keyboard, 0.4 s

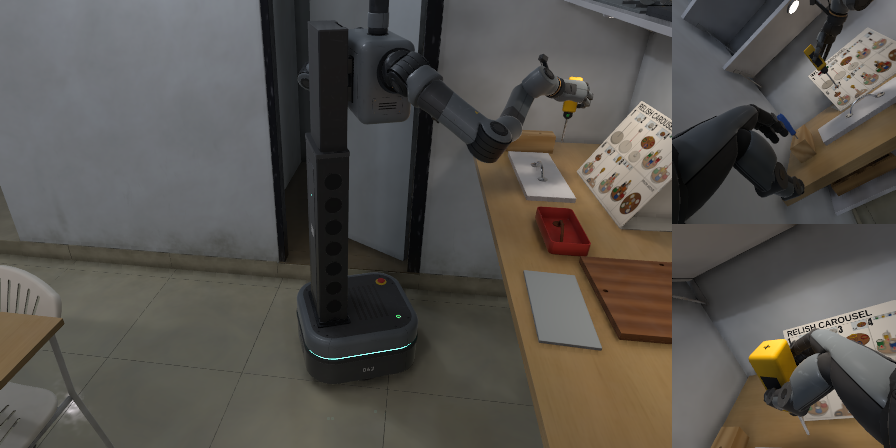R 777 420 1627, 36 53 77, 93 -10 -36, 36, tips 24 19 124, 26 71 125, 6 70 124, -14 68 121. L 429 550 1895, 61 79 -5, -79 61 7, 68, tips 17 -4 123, 27 -89 125, 6 -89 125, -13 -40 66. Base. Camera 702, 0 48 88, 100 1 0

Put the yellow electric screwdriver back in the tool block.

R> x15 B 21 2 10.3
